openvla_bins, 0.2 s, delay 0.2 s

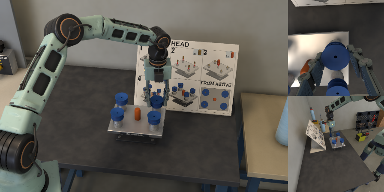R 50 19 1489, 0 77 63, 100 -5 6, 49. Base. Camera 1930, 0 -77 -64

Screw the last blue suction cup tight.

128 127 128 128 164 156 73 128 128 128
